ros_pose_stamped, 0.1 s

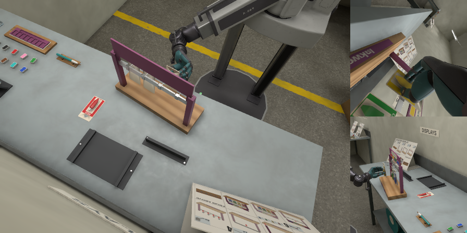R 565 -236 130, 100 -6 8, 6 100 -4, 21, tips 15 26 122, 21 62 123, 4 62 123, -13 61 120, -27 59 108. Base. Camera 1039 -5 820, -42 -19 -89, -49 87 5
pose: {position: {x: 0.5645, y: -0.2362, z: 0.1295}, orientation: {x: 0.005, y: 0.679, z: -0.038, w: 0.733}}
gripper: {position: 0.0210}
thumb: {thumb_x: 0.0149, thumb_y: 0.0263, thumb_z: 0.1225}
index: {index_x: 0.0215, index_y: 0.0624, index_z: 0.1227}
middle: {middle_x: 0.0040, middle_y: 0.0623, middle_z: 0.1229}
ring: {ring_x: -0.0128, ring_y: 0.0605, ring_z: 0.1195}
little: {little_x: -0.0273, little_y: 0.0594, little_z: 0.1075}
base: {forward: 0.0000, left: 0.0000, turn_left: 0.000}

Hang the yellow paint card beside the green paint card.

pose: {position: {x: 0.5682, y: -0.2410, z: 0.1319}, orientation: {x: 0.010, y: 0.674, z: -0.044, w: 0.737}}
gripper: {position: 0.0063}
thumb: {thumb_x: 0.0155, thumb_y: 0.0470, thumb_z: 0.1153}
index: {index_x: 0.0209, index_y: 0.0531, index_z: 0.1208}
middle: {middle_x: 0.0043, middle_y: 0.0590, middle_z: 0.1214}
ring: {ring_x: -0.0124, ring_y: 0.0561, ring_z: 0.1180}
little: {little_x: -0.0273, little_y: 0.0600, little_z: 0.1075}
